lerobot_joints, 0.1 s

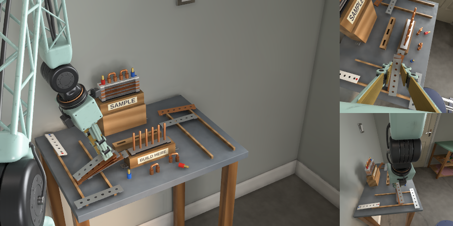R joints 28 47 130 -121 17 -6, 559 -373 894, 6 -32 -95, -99 -16 -1, 31. Torso joints 245. Base. Camera -597 18 1795, 74 -41 -53, -49 -87 -1
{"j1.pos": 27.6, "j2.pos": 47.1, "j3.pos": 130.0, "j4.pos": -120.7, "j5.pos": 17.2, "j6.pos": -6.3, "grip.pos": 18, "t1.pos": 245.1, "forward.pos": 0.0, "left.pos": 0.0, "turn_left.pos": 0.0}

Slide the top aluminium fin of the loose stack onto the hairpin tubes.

{"j1.pos": 27.5, "j2.pos": 46.7, "j3.pos": 130.1, "j4.pos": -119.0, "j5.pos": 16.9, "j6.pos": -7.9, "grip.pos": 13, "t1.pos": 245.0, "forward.pos": -0.1, "left.pos": 0.0, "turn_left.pos": 0.0}
